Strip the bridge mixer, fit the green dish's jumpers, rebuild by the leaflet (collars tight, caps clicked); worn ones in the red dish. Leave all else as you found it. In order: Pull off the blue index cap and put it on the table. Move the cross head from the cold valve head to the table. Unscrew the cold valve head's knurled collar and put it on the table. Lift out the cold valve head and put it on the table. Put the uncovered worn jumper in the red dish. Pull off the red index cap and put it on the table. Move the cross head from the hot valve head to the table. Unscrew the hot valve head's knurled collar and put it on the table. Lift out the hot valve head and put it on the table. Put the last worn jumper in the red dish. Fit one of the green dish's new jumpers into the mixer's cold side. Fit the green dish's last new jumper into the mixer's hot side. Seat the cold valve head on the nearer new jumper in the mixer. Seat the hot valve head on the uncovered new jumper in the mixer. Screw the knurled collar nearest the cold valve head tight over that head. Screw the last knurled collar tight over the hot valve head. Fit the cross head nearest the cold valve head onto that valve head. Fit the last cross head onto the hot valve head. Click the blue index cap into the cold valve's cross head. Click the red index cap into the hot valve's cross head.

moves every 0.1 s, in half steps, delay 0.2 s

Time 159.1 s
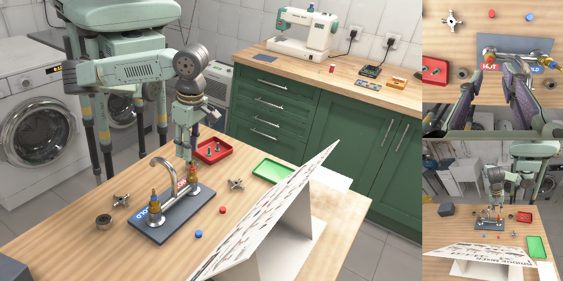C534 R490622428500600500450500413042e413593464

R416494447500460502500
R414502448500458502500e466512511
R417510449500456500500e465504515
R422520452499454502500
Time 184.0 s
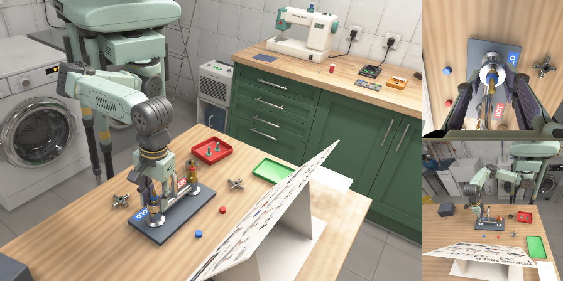C534 R474646401500600500417500556039e410597464

R501498496500612498500e506492500
R501500496500616498500
R499498494500614498500
R499498496500578500500
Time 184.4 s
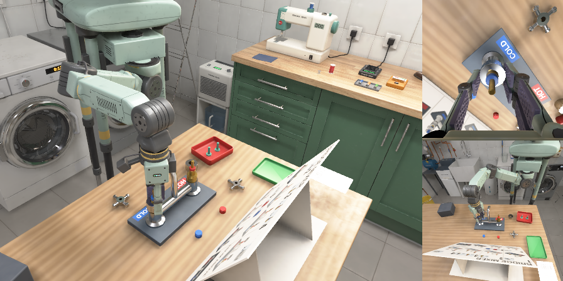C534 R474647399500600500487500599039e411596464

hold
hold
R500498502500500500500
hold
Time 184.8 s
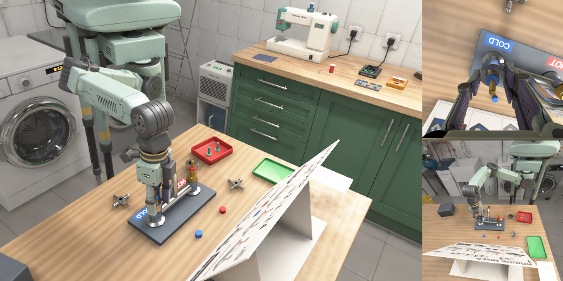C534 R474647399500600500532500595039e412593465

R500498502500500500510
R500498502500500500507
R500500500
hold
R500502500500498500500
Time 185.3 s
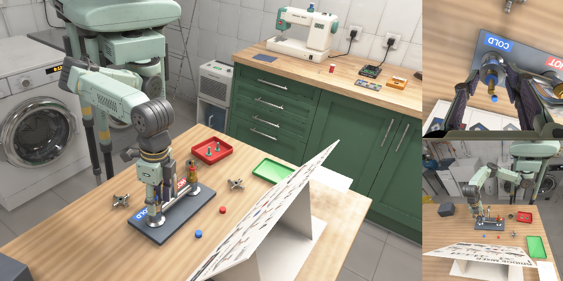C534 R474646399501600500532500595046e412593465

R500500502500462500500
R499500504500416502500
R498500507500390502500
R498500507500384500500
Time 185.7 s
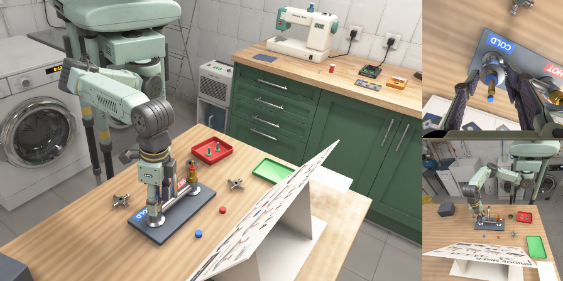C534 R474646399500600500513500599046e412594464

R498500507500384500500
R497500505500388502500
R495500503500386502500
R495500503500386502500
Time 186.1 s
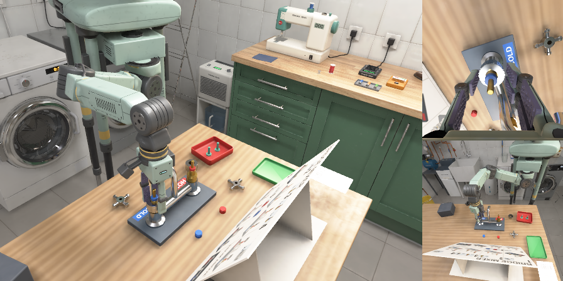C534 R474646401500600500434500575046e410598463

R494502501500386500500
R494500500500384502500
R493500498500384502500
R493500498500386502500
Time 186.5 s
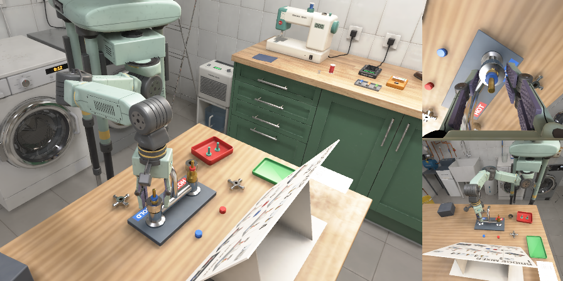C534 R472646401500600500400500499046e408602462

R495500495502388501500
R497500495502384501500
R499500494500384500500
R499500494500384500500
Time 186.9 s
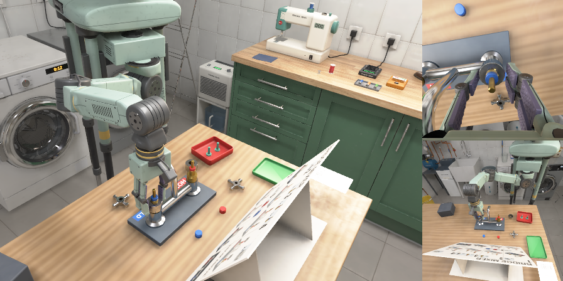C534 R471646400500600500435500424046e408606461

R499500494500388502500e504496499
R500500494500386502500
R502500493500384502500
R505502495500386500500
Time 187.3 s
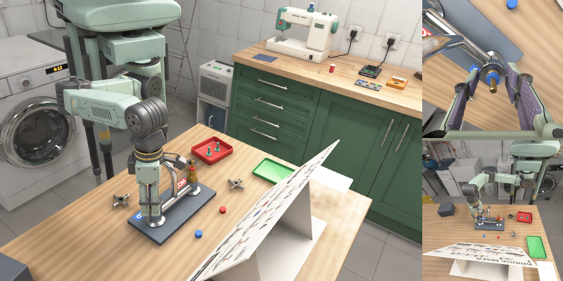C534 R471646399500600500516500401046e408607460

R505500495500388500500e504494501
R505500497500386502500e507484502
R506498499500384502500
R508500500500386500500
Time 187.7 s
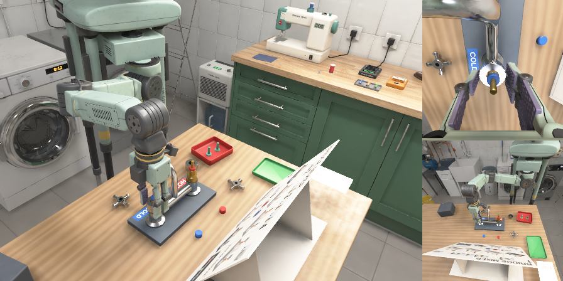C534 R472647398500600500585500448046e409608460

R506502500500388500500
R506500500500390502488
R504500501500424502500
R502500501500470500500
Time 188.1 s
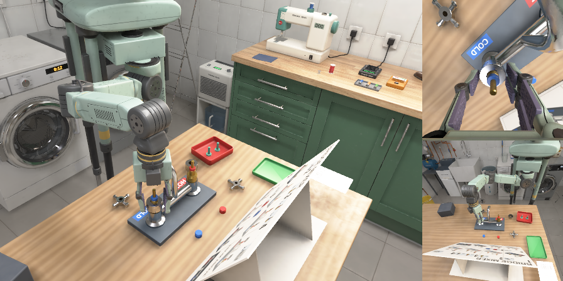C534 R473646398500600500595500530046e410609459

hold
R500500500500500500500
hold
R500500500500504500494
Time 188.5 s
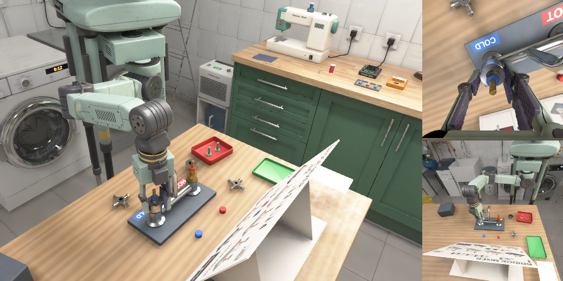C534 R474646398500600500585500552039e411609459

R498500500500538500500
R496500499500584500500
R494500500500610498500
R494500500500616498500
R494500501500614498500
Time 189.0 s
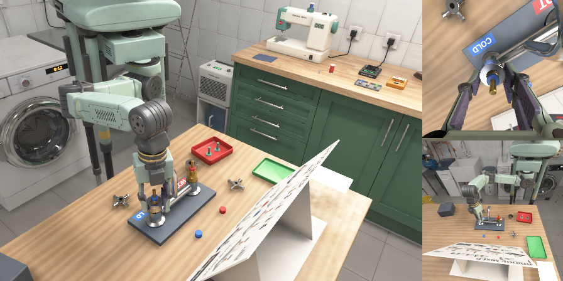C534 R473646398500600500597500524039e411609459

R494500501500614500500
R495500503500612498500
R495500503500614498500
R495500505498616500500
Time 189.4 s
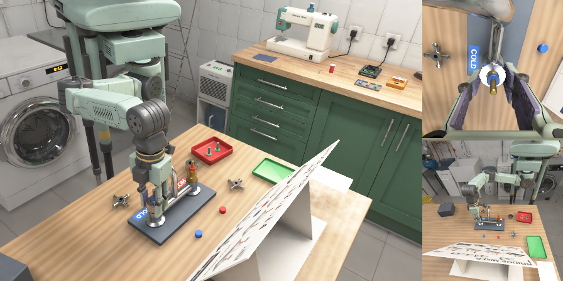C534 R472647398500600500581500442039e410606460

R497500505498614500500
R498500507500616498500
R500500506500614498500
R500500506498614500500
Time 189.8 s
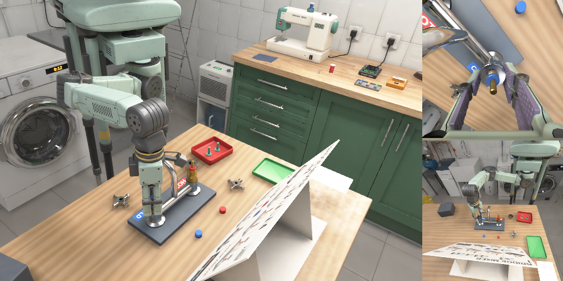C534 R471647399499600500509500400039e409603462

R501500506498614500500
R503500505500616500500
R503500503500616498500e502494501
R505500503500616498500
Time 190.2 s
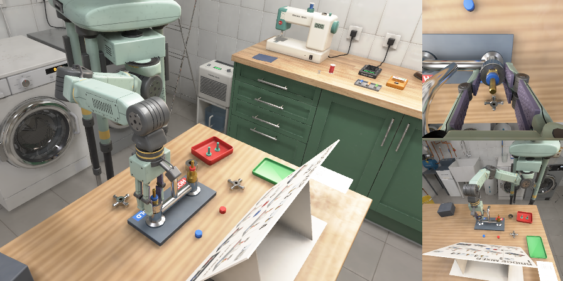C534 R472647400500600500431500427039e408599464

R504500501500616498500e502496501
R504500501500614500500e505506495
R504500499500614498500
R503500497500614498500e504500499
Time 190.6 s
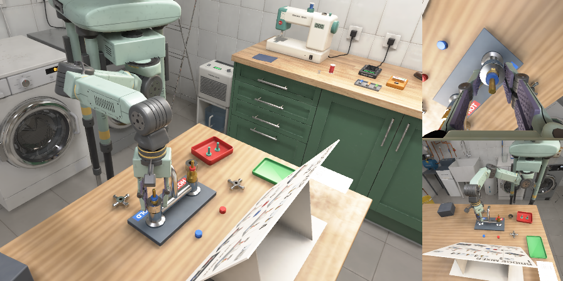C534 R473647401500600500401500516038e409597464

R503500497500614498500e505506495
R503500495500614498500
R501500496500614498500e505500497
R500500494500612498500e503506495
